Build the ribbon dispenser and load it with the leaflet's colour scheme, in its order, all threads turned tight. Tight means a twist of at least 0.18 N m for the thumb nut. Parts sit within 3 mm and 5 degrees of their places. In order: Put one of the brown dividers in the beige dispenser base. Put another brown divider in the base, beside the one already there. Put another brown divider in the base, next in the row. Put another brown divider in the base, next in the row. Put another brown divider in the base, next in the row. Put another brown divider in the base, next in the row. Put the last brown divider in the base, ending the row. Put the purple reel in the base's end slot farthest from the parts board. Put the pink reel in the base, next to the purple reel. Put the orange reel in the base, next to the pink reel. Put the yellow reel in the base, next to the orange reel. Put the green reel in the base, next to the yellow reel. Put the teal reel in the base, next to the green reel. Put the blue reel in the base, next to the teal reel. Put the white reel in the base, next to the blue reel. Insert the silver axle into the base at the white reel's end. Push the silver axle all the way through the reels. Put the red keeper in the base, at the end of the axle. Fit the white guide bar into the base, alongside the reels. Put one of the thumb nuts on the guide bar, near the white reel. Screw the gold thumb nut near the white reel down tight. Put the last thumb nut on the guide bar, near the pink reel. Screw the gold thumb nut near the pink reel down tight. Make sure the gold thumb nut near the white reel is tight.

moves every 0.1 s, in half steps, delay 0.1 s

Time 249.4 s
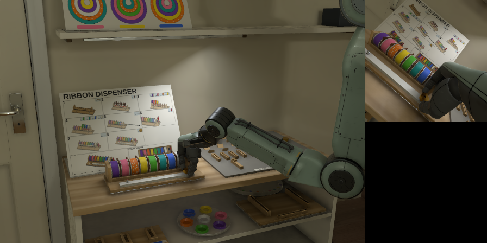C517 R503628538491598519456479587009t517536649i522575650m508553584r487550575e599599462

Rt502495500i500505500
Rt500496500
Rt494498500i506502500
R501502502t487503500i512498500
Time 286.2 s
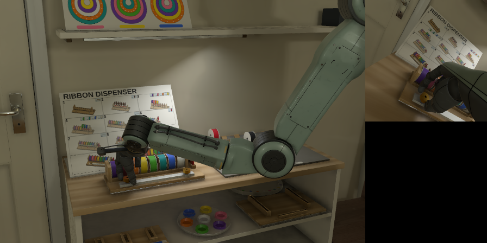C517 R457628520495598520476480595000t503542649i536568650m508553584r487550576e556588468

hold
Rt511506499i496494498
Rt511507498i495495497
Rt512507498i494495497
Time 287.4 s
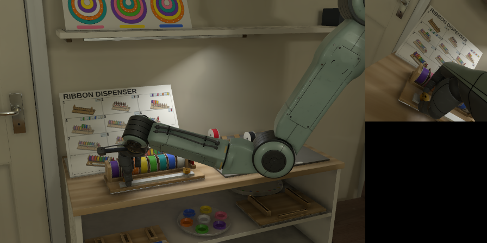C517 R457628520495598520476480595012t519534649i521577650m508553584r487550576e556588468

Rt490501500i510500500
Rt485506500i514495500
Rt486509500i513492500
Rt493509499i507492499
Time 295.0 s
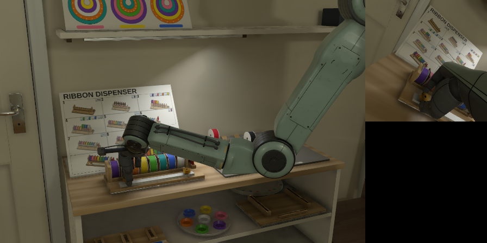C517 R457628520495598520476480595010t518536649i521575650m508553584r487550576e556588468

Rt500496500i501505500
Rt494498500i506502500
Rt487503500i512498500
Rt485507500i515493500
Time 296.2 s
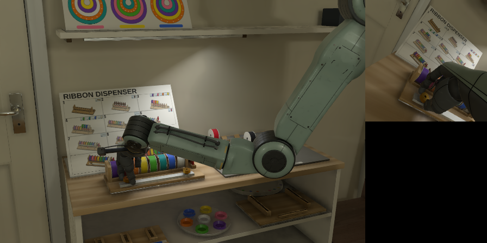C517 R457628520495598520476480595000t505542649i534568650m508553584r487550576e556588468

Rt512507498i494494497
Rt513508498i494493497
Rt513509497i494492497
Rt512510497i494491497
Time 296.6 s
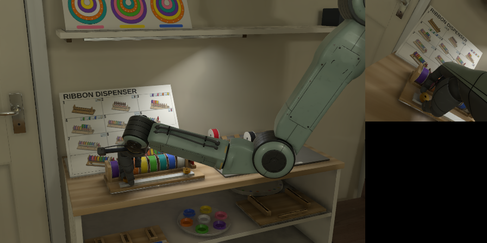C517 R457628520495598520476480595007t511538649i527573650m508553584r487550576e556588468

Rt510511497
Rt505499500i497501500
Rt502497500i499504500
Rt502496500i500505500
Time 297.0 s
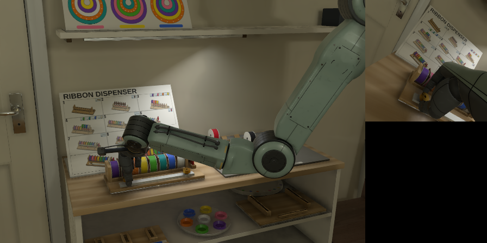C517 R457628520495598520476480595010t518535649i521576651m508553584r487550576e556588468

Rt497498499i504503499
Rt490501500i510500500
Rt485505500i514495500
Rt485508500i513492500
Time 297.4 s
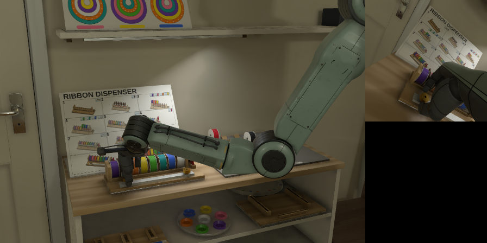C517 R457628520495598520476480595014t512533648i529579650m508553584r487550576e556588468

Rt493509499i506492499
Rt502510499i499491498
Rt508511499i494489497
Rt509511499i494489497
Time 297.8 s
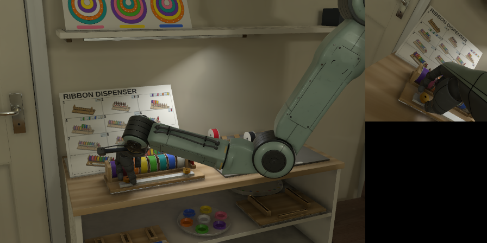C517 R457628520495598520476480595000t503543648i536568649m508553584r487550576e556588468

Rt510507500i496494499
Rt511506500i496495498
Rt512506499i495495498
Rt512506498i494494497
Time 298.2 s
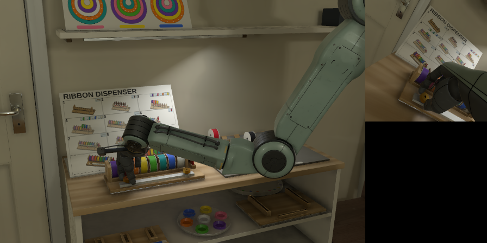C517 R457628520495598520476480595001t505542649i533569650m508553584r487550576e556588468

Rt513507498i494494497
Rt513508497i494493496
Rt512509497i494492497
Rt511510497i495491497
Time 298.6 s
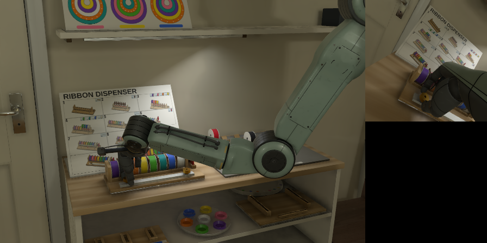C517 R457628520495598520476480595007t513537648i526574650m508553584r487550576e556588468

Rt510511497
Rt504498500i499503500
Rt502495500i500505500
Rt499496500i502504500
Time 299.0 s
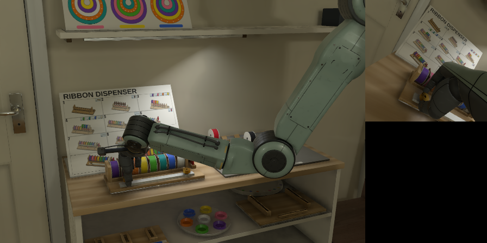C517 R457628520495598520476480595010t519535648i521576650m508553584r487550576e556588468

Rt492499500i507501500
Rt486504500i513497500
Rt484508500i514493500
Rt490509500i509492500
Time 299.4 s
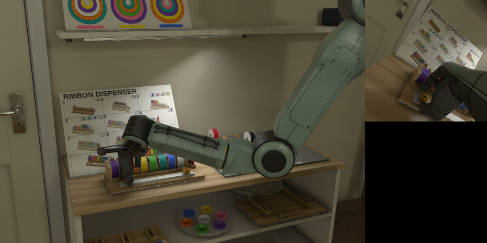C517 R456628520495598520476480595012t508534649i532578650m508553584r487550576e556588468

Rt499509500i502491499
Rt507511499i496489498
Rt510511499i494489497
Rt510507499i495494498
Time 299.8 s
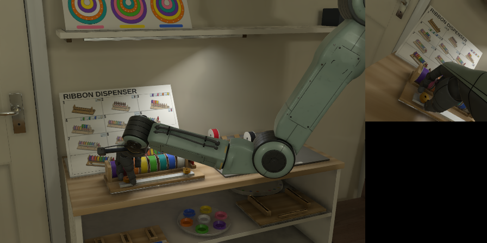C517 R457628520495598520476480595000t503543649i536567650m508553584r487550576e556588468

hold
Rt511506499i495495497
Rt512506498i495495497
Rt513507498i494494497
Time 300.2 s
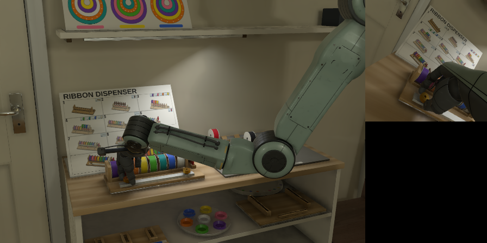C517 R457628520495598520476480595002t506541649i533570650m508553584r487550576e556588468

Rt513508497i494493497
Rt512509497i493492497
Rt512510497
Ri496490497
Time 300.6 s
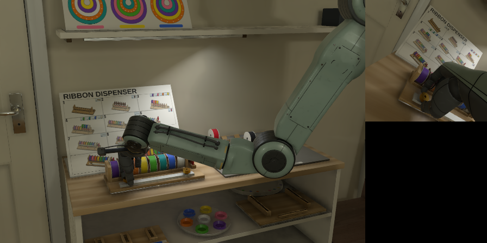C517 R457628520495598520476480595008t513537648i526574650m508553584r487550576e556588468

R500500500t504499500i497502500
Rt502496500i499505500
Rt501496500i501505500
Rt496498500i505503500
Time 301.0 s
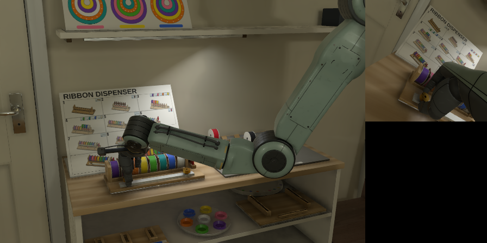C517 R457628520495598520476480595014t519533648i521578650m508553584r487550576e556588468

Rt489502500i511499500
Rt484507500i514494500
Rt486509500i512492500
Rt495509500i505491499
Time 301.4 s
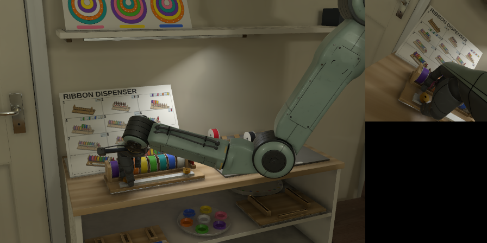C517 R457628520495598520476480595010t505536649i535576651m508553584r487550576e556588468

Rt504510499i498490498
Rt510511499i494489497
Rt511507500
Rt510506500i496494498
